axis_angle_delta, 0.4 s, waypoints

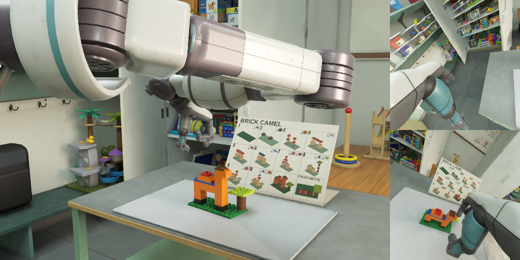R 632 -226 239, 5 1 -100, 78 -63 3, 34, tips 24 20 139, 23 96 140, 9 54 92. L 683 236 465, 0 0 -100, -93 -37 0, 119, tips 22 14 152, 30 -130 154, 6 -130 154. Camera -559 -514 522, 96 23 -18, 24 -97 -1

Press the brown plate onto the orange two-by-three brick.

done
